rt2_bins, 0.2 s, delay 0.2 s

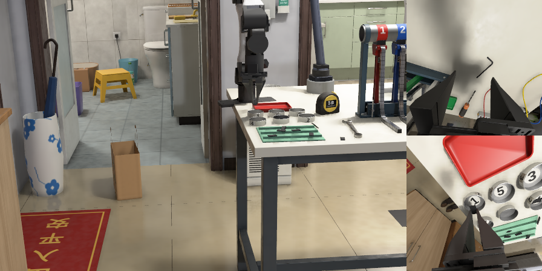R 271 -334 52, 15 -7 -99, 40 92 0, 11. L 291 377 132, 2 0 -100, -2 100 0, 75. Camera 1920 -837 457, -94 19 -29, 21 98 -3

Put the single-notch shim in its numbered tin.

0 129 128 117 128 128 127 227 128 128 128 128 128 128 0
